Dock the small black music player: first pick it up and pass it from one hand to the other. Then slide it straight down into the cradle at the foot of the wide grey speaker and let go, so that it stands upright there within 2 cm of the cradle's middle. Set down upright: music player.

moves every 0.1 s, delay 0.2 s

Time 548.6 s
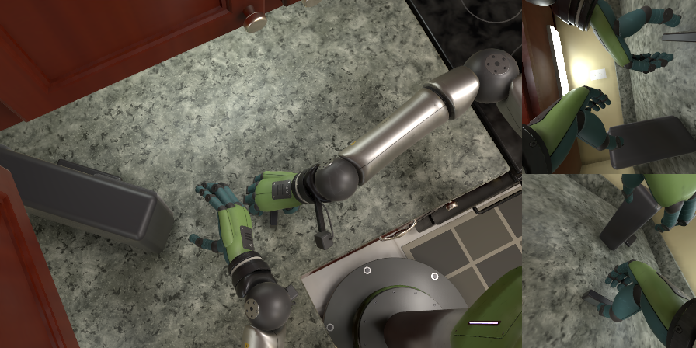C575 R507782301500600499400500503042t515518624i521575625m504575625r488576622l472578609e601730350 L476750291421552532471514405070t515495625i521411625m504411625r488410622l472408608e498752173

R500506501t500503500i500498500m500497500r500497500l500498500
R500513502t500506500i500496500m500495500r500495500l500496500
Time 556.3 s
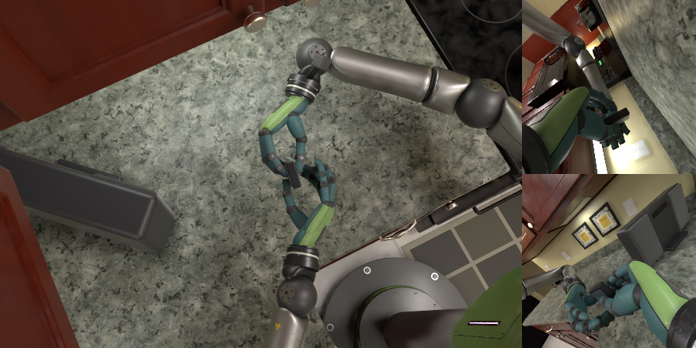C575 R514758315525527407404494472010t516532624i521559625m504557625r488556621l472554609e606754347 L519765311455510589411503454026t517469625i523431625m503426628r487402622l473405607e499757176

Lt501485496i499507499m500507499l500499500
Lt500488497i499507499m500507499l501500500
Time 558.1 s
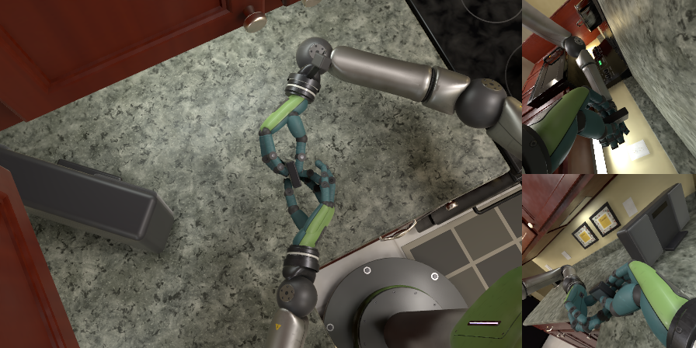C575 R514758315526527407404494472010t516532624i521559625m504557625r488556621l472554609e606753347 L519765310455510589411503454015t514468625i522439626m504438626r487402622l472400605e499757176

Lt502480495i499509497m500509496
Lt503480495i499509497
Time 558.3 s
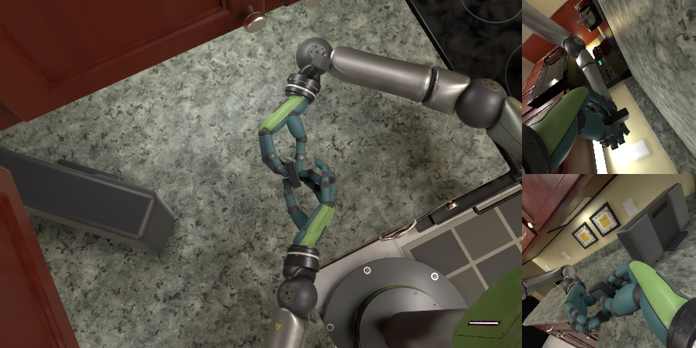C575 R514758315526527407404494472010t516532624i521559625m504557626r488556621l472554609e606753347 L519765310455510589411503454016t511470625i522440626m504438626r487402622l472400605e499757176

Lm500509496
Lt502483495i499509497m501509496
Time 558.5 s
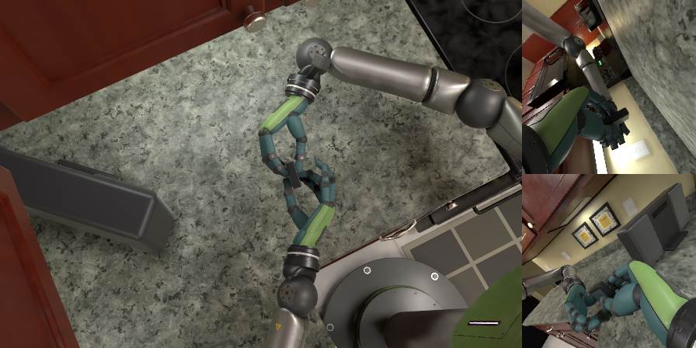C575 R514758315526527407404494472010t516532624i521559625m504557626r488556621l472554609e606753347 L519765310455510589411503454012t511468625i522441626m504441624r487402622l472400605e499757176

Lt501483495
Lm501508496
hold
Li500508497
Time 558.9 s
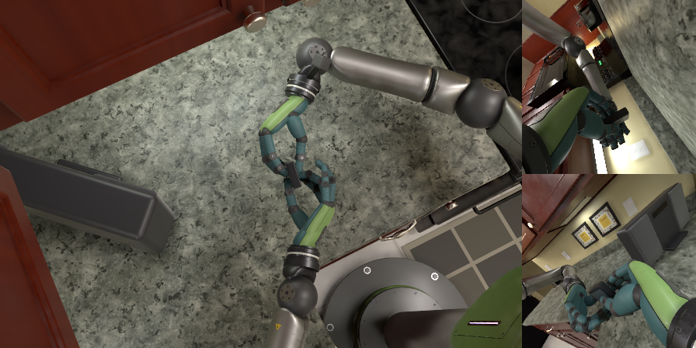C575 R514758315526527407404495472010t516532624i521559625m504557626r488556621l472554609e606753347 L519765310455510589411503454012t512468625i521441626m504442624r487402622l472400605e499757176

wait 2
Rt498511497i499494498m500497499
Rt501500500i500500501m500499500r500499500
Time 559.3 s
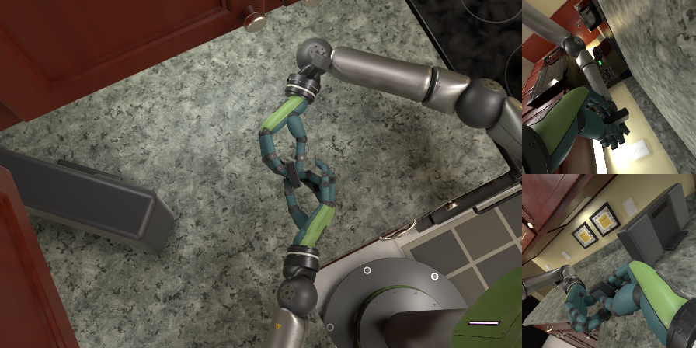C575 R514758315526527407404494472010t516532624i521559625m504557626r488556621l472554609e606753347 L519765310455510589411503454011t512468625i522441625m505442624r487402622l472400605e499757176

Rt500499500i500501500m500501500r500501500l500501500
Rt500499500i500502500m500502500r500502500l500502500
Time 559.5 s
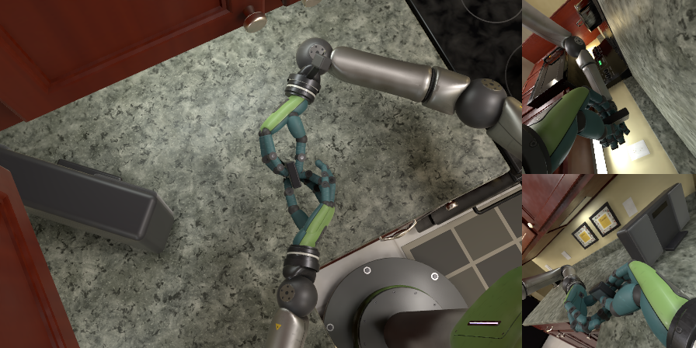C575 R514758315526527407404494472011t516532624i521559625m504557626r488556621l472554609e606753347 L519765310455510589411503454011t512468625i522441625m505442624r487402622l472400605e499757176

Rt500499499i500502499m500503499r500503500l500503500
Rt500498500i500503500m500503500r500504500l500504500
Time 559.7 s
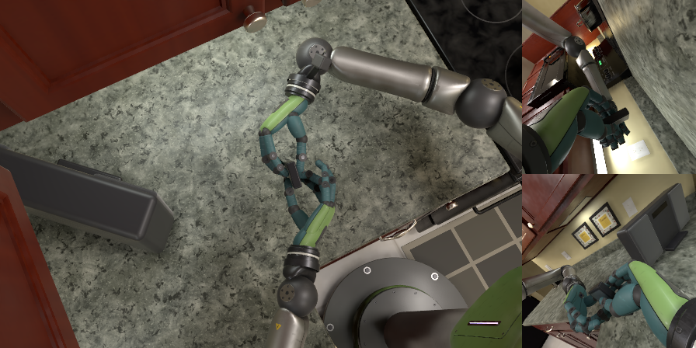C575 R514758315525527407404494472014t516530624i521560626m504558626r488556621l472554609e606753347 L519765310455510589411503454011t512468625i522441625m505442624r487402622l472400605e499757176

Rt499492500i500508500m500511500r500510500l500512500
Rt499486500i500513500m500514500r500512500l499516501
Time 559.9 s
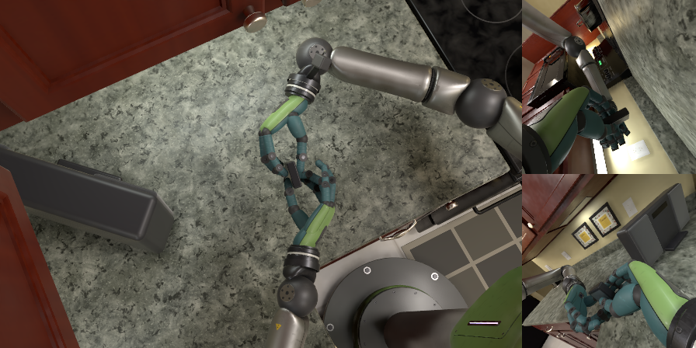C575 R514758315525527407404494472016t516529624i521561625m504559625r488558621l472556609e606753347 L519765310455510589411503454011t512468625i522441625m505442624r487402622l472400605e499757176

Rt499490500m500512500r500511501
Rt500496500r499509501l500511500
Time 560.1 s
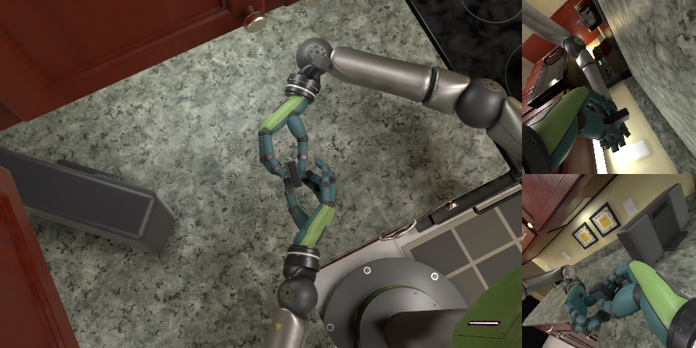C575 R514758315525527407404494472021t516527624i521563625m504562626r488561621l472560609e606753347 L519765310455510589411503454011t511468625i522441625m505442624r487402622l472400605e499757176

Rt500501500
hold
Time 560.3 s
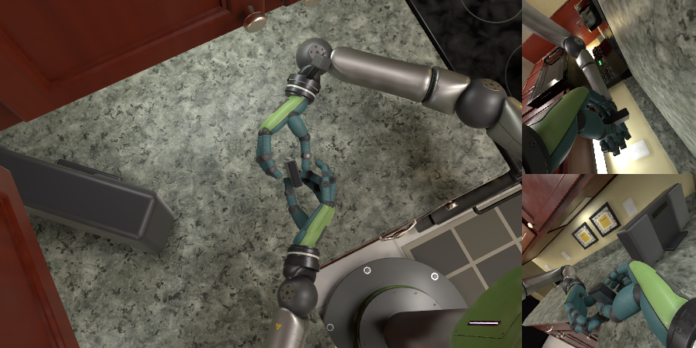C575 R514758315525527407404494472041t515517624i521573625m504573626r488571621l472572610e606753347 L519765311455510589411503454011t511468625i522441625m505442624r487402622l472400605e499757176

hold
hold
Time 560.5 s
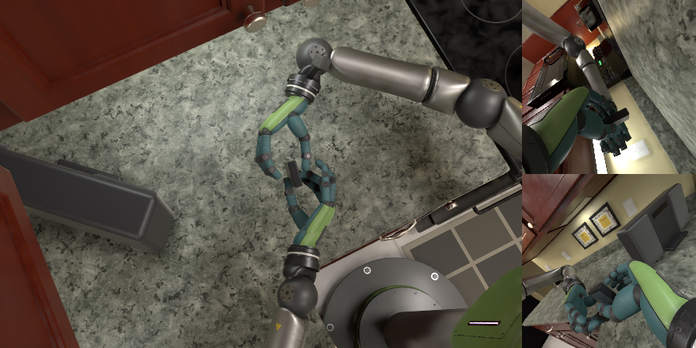C575 R514758315525527407404494472040t515519624i521574625m504574626r487575622l472577609e606753347 L519765311455510589411503454011t511468625i522441625m505442624r487402622l472400605e499757176

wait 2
R499499503
R498498508
R498495514
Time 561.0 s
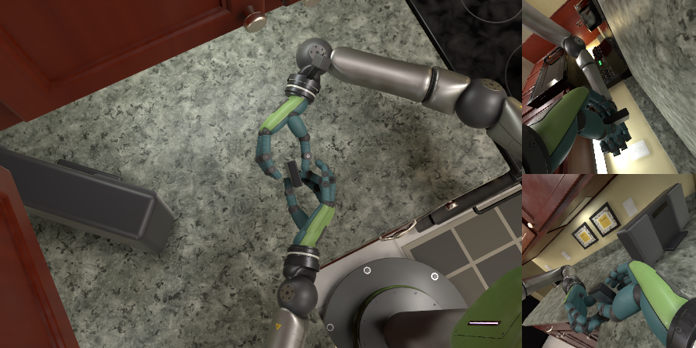C575 R514758315525527407404494472040t515519624i521574625m504574626r487575622l472577609e606754347 L519765311455510589411503454011t511468625i522441625m505442624r487402622l472400605e499757176

R500491522
R505488526 L496500501500498500500
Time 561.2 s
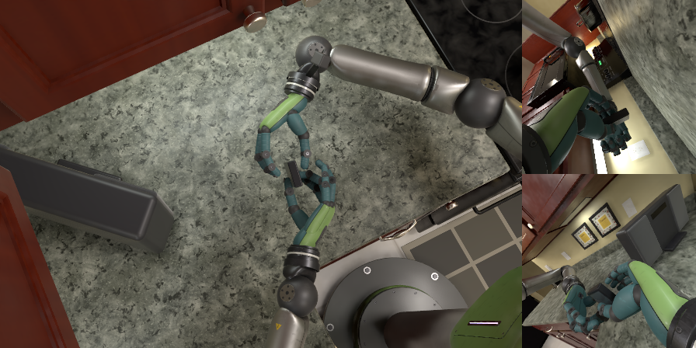C575 R514757317525527407404494472040t515519624i521574625m504574626r487575622l472577609e605753347 L519765310455510589411503454011t511468625i522441625m505442624r487402622l472400605e499757176

R513486525 L490501503500496500500
R516487520e511491512 L480503506499492499500
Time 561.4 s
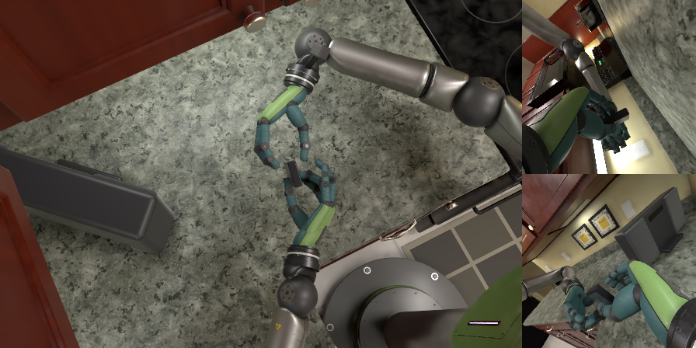C575 R514756321525527407404494472040t515519624i521574625m504574626r487575622l472577609e604750347 L519765310455510589411503454011t511468625i522441625m505442624r487402622l472400605e499757176

R513491514 L468505509498487499500
R507495508 L461506512497484498500
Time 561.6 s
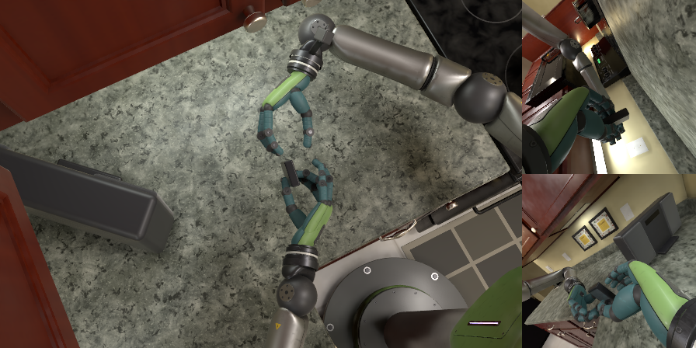C575 R516753327525527407404494472040t515519624i521574625m504574626r487575622l472577609e605748348 L517765311452510587413503452011t511468625i522441625m505442624r487402622l472400605e499758176

R503498503 L457506514497482498500
L457505515498482498500
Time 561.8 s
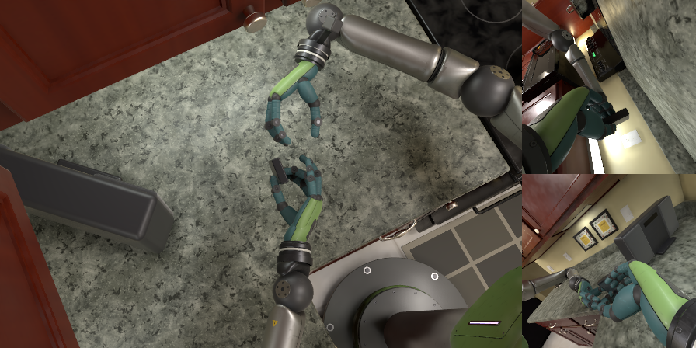C575 R519750330525527407404494472040t515519624i521574625m504574626r487575622l472577609e607746351 L510766313444512582417503444011t511468625i522441625m505442624r487402622l472400605e500760178

L456506515497482498500
L454506516497482498500
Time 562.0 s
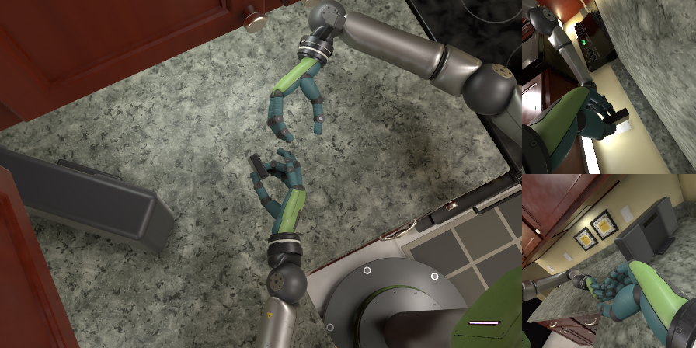C575 R520750331525527407404494472040t515519624i521574625m504574626r487575622l472577609e608746351 L501768316434514574425503433011t511468625i522441625m505442624r487402622l472400605e500763181

L453506517497482498500
L452506518497481498500
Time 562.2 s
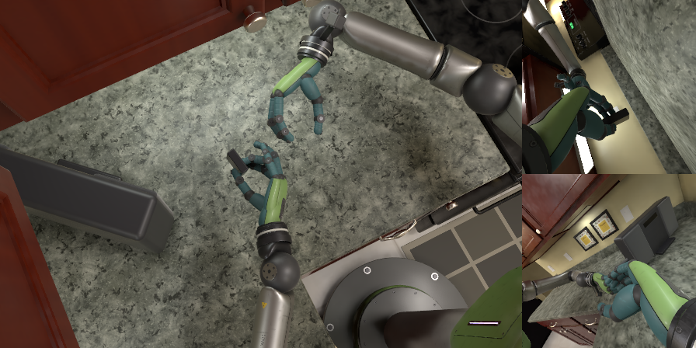C575 R520750331525527407404494472040t515519624i521574625m504574626r487575622l472577609e608746351 L491769319425517564435502424011t511468625i522441625m505442624r487402622l472400605e501767187

L451505517497481498500
L451505516497481498500
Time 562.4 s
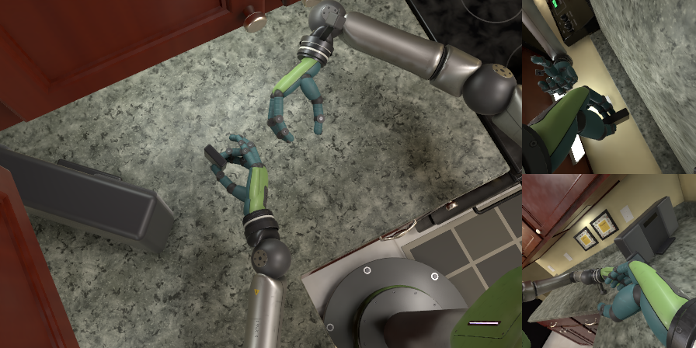C575 R520750331525527407404494472040t515519624i521574625m504574626r487575622l472577609e608746351 L480771322418519553446502416011t511468625i522441625m505442624r487402622l472400605e501769193

L451505515496481497500
L451506513497482497500
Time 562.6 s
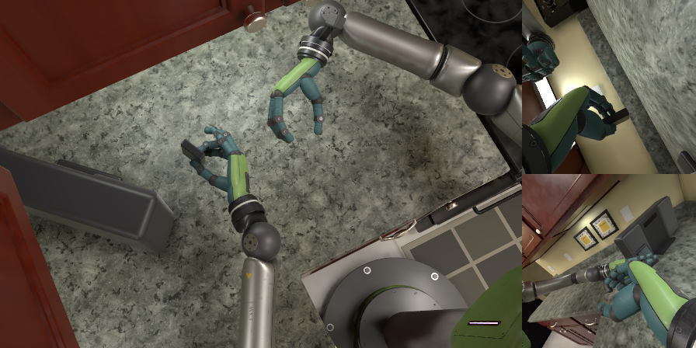C575 R520750331525527407404494472040t515519624i521574625m504574626r487575622l472577609e608746351 L469772325411522541458500409011t511468625i522441625m505442624r487402622l472400605e502771201

L452505511497483497500
L451505508497482497500
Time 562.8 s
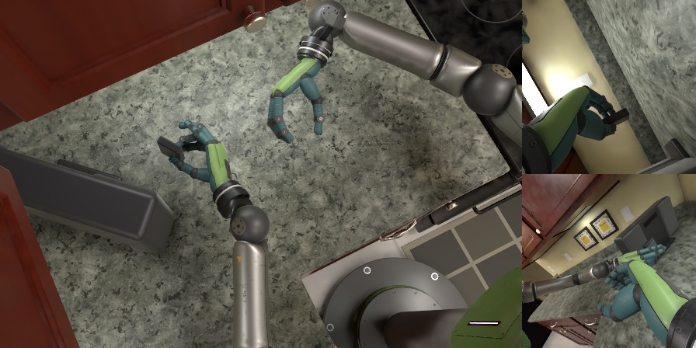C575 R520750331525527407404494472040t515519624i521574625m504574626r487575622l472577609e608746351 L458773328407525527472498404011t511468625i522441625m505442624r487402622l472400605e502772210

L451504506497482497500
L452505502497483497500
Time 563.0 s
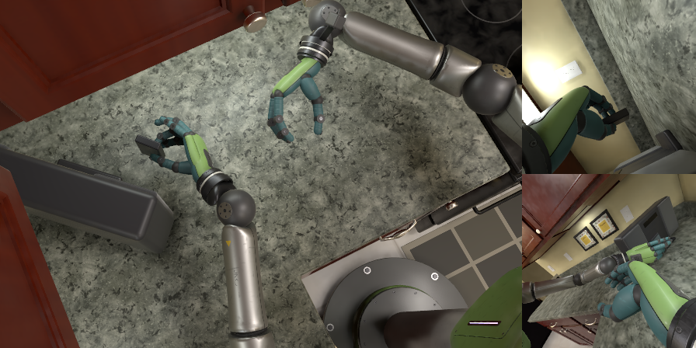C575 R520750331525527407404494472040t515519624i521574625m504574626r487575622l472577609e608746351 L447775330405528514484497401011t511468625i522441625m505442624r487402622l472400605e503772218

L452505498497483497500
L453505494498483498500
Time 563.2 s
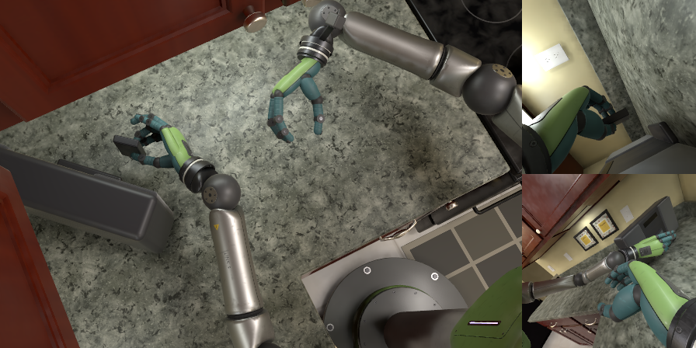C575 R520750331525527407404494472040t515519624i521574625m504574626r487575622l472577609e608746351 L436776331405530500498495400011t511468625i522441625m505442624r487402622l472400605e503770226

L456506491498485498500
L466509491498488498500
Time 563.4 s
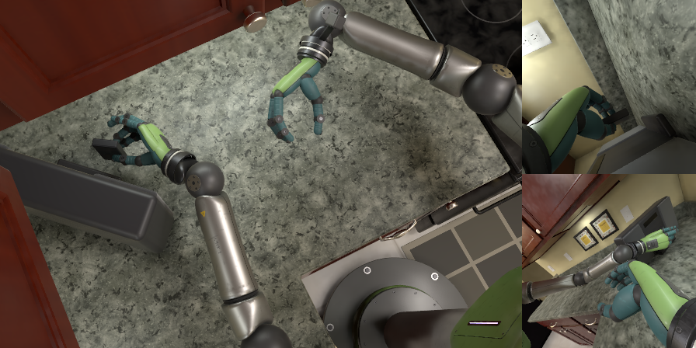C575 R520750331525527407404494472040t515519624i521574625m504574626r487575622l472577609e608746351 L426777330406532488510492401011t511468625i522441625m505442624r487402622l472400605e504766234

L478512494499492499500
L489513497
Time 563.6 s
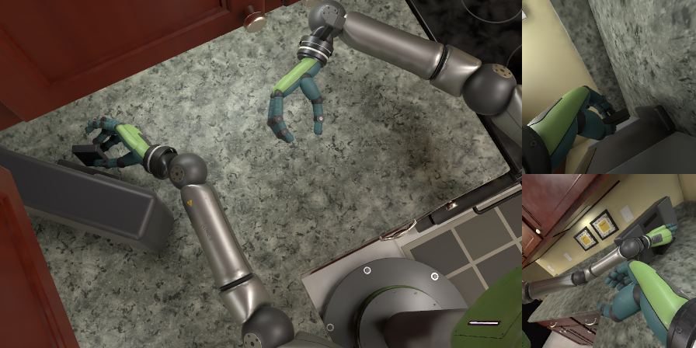C575 R520750331525527407404494472040t515519624i521574625m504574626r487575622l472577609e608746351 L416779327409534476522491403011t511468625i522441625m505442624r487402622l472400605e504762242

L496510499500499500500
L499506500
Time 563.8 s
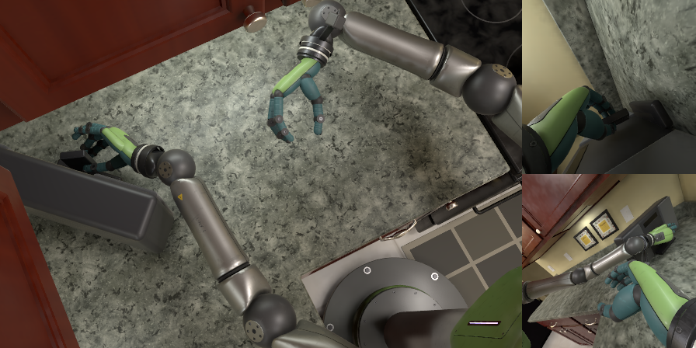C575 R520750331525527407404494472040t515519624i521574625m504574626r487575622l472577609e608746351 L411781326411535470529490405011t511468625i522441625m505442624r487402622l472400605e505758247

hold
L500500500
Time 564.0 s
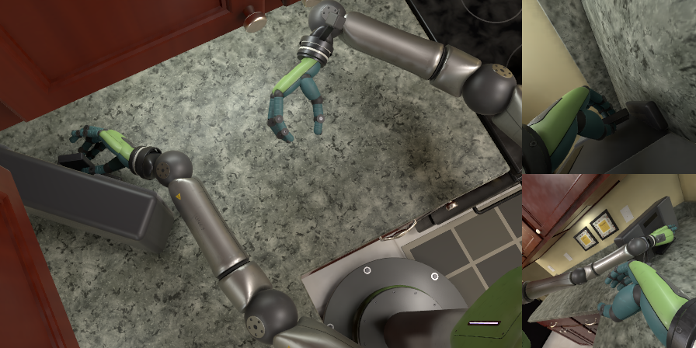C575 R520750331525527407404494472040t515519624i521574625m504574626r487575622l472577609e608746351 L410784325412535469529489405011t511468625i522441625m505442624r487402622l472400605e506758248

hold
hold
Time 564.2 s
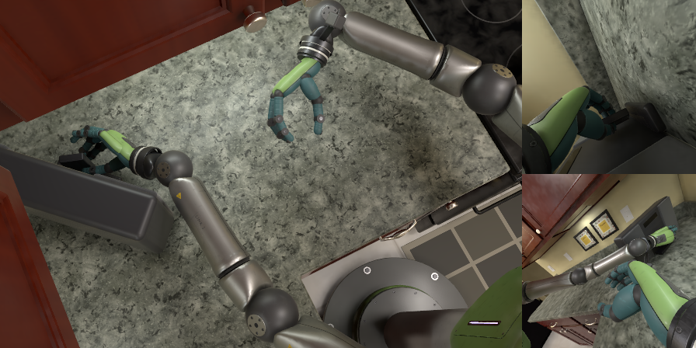C575 R520750331525527407404494472040t515519624i521574625m504574626r487575622l472577609e608746351 L410785325412535469529489405011t511468625i522441625m505442624r487402622l472400605e506758248

L499501498501500500500
L499502496504500501500
L498502496505500501500
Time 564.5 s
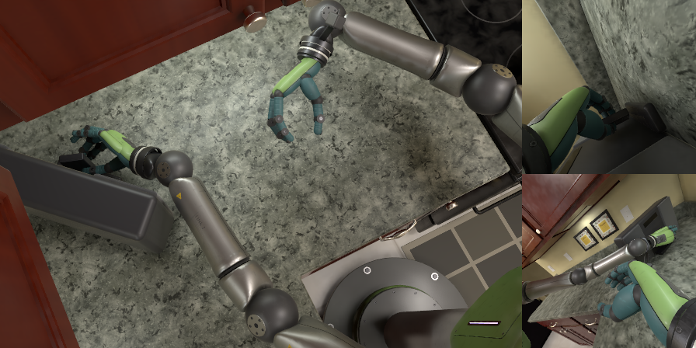C575 R520750331525527407404494472040t515519624i521574625m504574626r487575622l472577609e608746351 L410785325412535469529490405011t511468625i522441625m505442624r487402622l472400605e506758248

L499503497
L500503500
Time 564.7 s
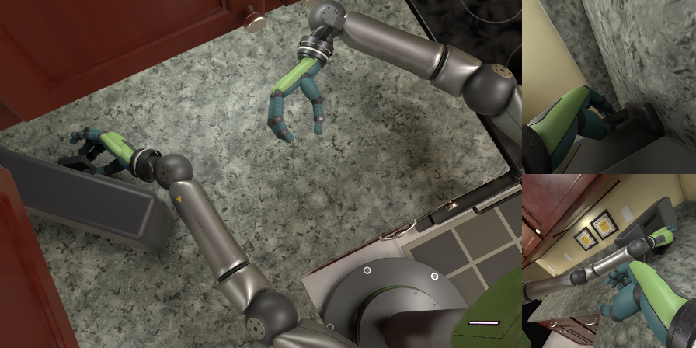C575 R520750331525527407404494472040t515519624i521574625m504574626r487575622l472577609e608746351 L409785324411535470529493405011t511468625i522441625m505442624r487402622l472400605e506759247

L500504500
L500504500
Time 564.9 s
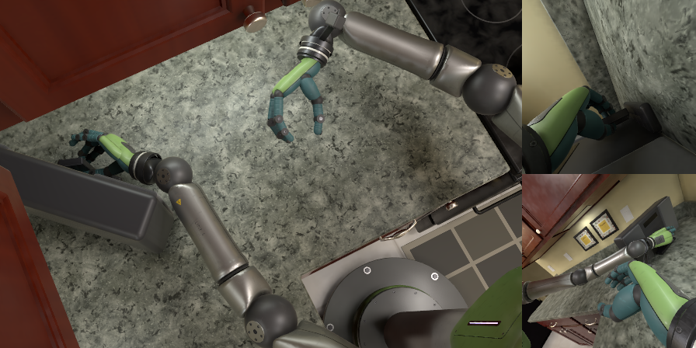C575 R520750331525527407404494472040t515519624i521574625m504574626r487575622l472577609e608746351 L409786324411536471529494405011t511468625i522441625m505442624r487402622l472400605e506760245

L500503500
L500502500
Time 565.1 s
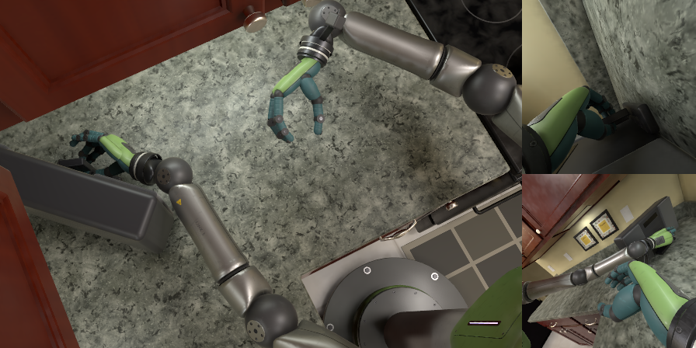C575 R520750331525527407404494472040t515519624i521574625m504574626r487575622l472577609e608746351 L409787324411536471529495405011t511468625i522441625m505442624r487402622l472400605e506760246

L500502500
L500502500
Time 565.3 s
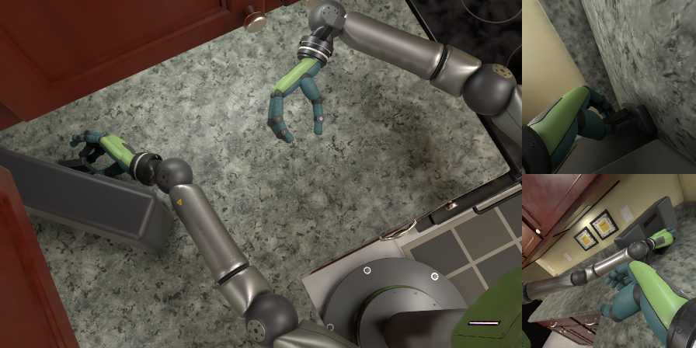C575 R520750331525527407404494472040t515519624i521574625m504574626r487575622l472577609e608746351 L409787324411536471529495405011t511468625i522441625m505442624r487402622l472400605e506760246

L500503500
L500503500
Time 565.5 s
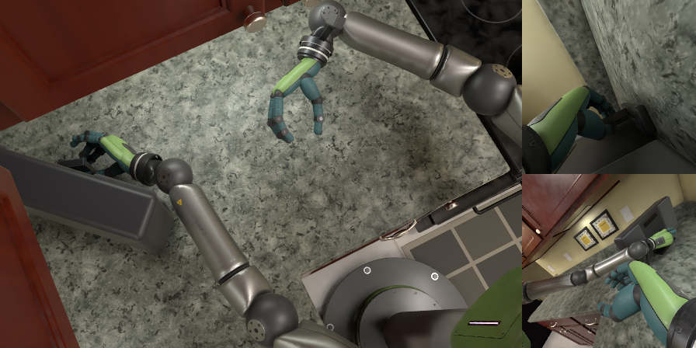C575 R520750331525527407404494472040t515519624i521574625m504574626r487575622l472577609e608746351 L409788324411536471529495405011t511468625i522441625m505442624r487402622l472400605e506760246

L500500500
hold
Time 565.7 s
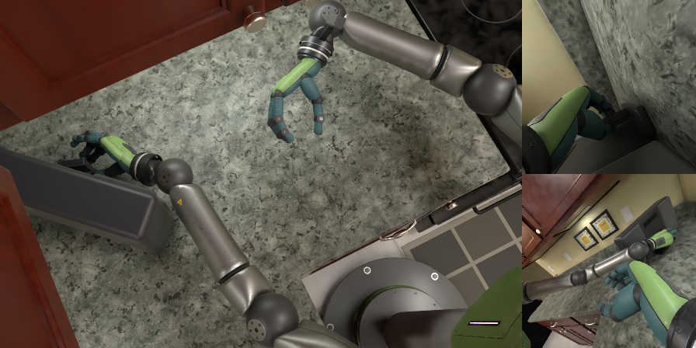C575 R520750331525527407404494472040t515519624i521574625m504574626r487575622l472577609e608746351 L409788324411535471529495405011t510468625i522441625m505442624r487402622l472400605e506760246

hold
hold
